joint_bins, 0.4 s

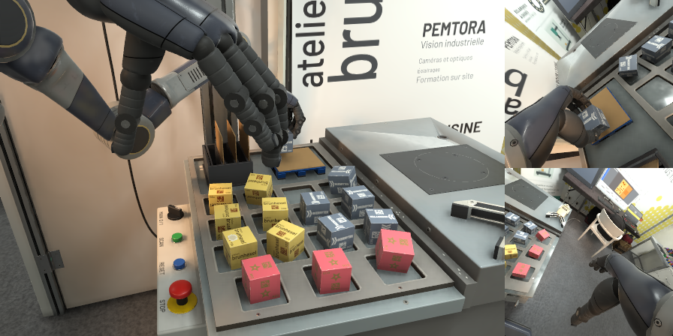R joints -83 78 47 113 -79 -100 -20, 398 -24 1040, 0 0 -100, 100 0 0, 96, tips 15 -12 123, 21 106 124, 4 106 125, -13 107 122, -28 104 102. L joints 62 46 -18 66 33 -78 -31, 485 593 803, 0 0 -100, -98 -21 0, 42, tips 16 -19 124, 21 -76 125, 4 -76 125, -13 -75 121, -28 -72 109. Torso joints 495. Base. Camera 458 -308 1157, -5 89 -44, 100 4 -2

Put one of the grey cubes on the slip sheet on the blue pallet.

128 128 128 128 128 128 128 255 128 128 128 128 128 128 128 128 128 128 128 128 128 128 128 131 131 131 112 131 136 117 73 128 128 128 128 128 128 128 128 128 128 128 128 128 128 128 128 128 128 128
